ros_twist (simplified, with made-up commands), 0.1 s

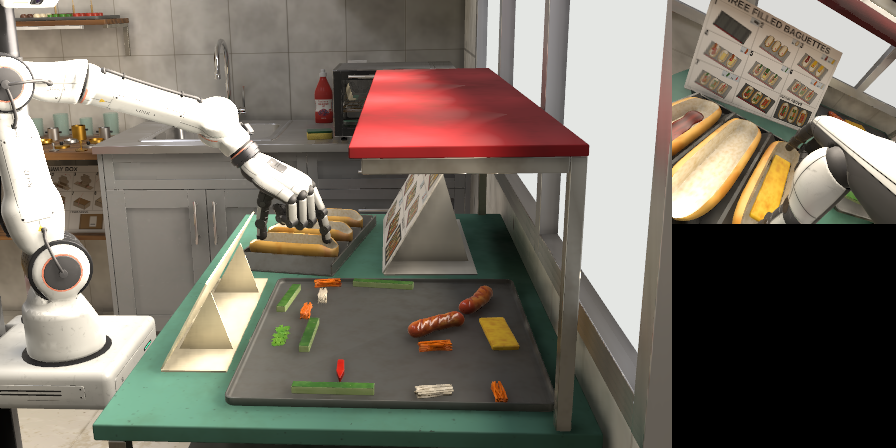R 493 224 62, 3 17 -98, 98 -20 0, 87, tips 21 -8 176, 22 140 178, 9 62 105, -14 57 93, -30 56 84. Base. Camera 720 -1406 540, -8 96 -27, 100 8 -2

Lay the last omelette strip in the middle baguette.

twist: {linear: {x: 0.006, y: -0.010, z: 0.031}, angular: {x: 0.03, y: -0.05, z: -0.04}}
gripper: {position: 0.087}
thumb: {thumb_x: 0.000, thumb_y: 0.000, thumb_z: 0.000}
index: {index_x: 0.000, index_y: 0.000, index_z: 0.000}
middle: {middle_x: 0.000, middle_y: 0.000, middle_z: 0.000}
ring: {ring_x: 0.000, ring_y: 0.000, ring_z: 0.000}
little: {little_x: 0.000, little_y: 0.000, little_z: 0.000}
cmd_vel: {linear: {x: 0.000, y: 0.000}, angular: {z: 0.00}}
